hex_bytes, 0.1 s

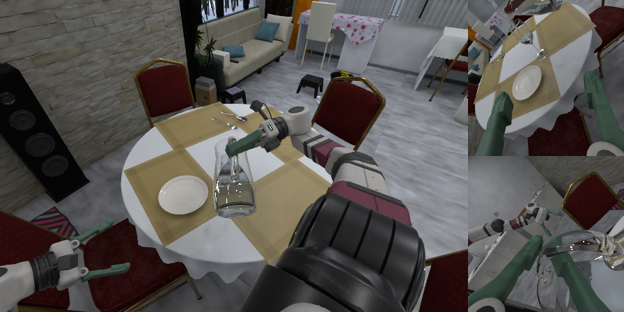R -5 399 461, -88 16 -45, -10 86 50, 11. L -286 543 275, 65 44 62, 52 35 -78, 100. Camera 773, 0 67 74, 100 0 0

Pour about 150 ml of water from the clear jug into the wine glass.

80C7FD7FD809802811FFB800800800800800800000
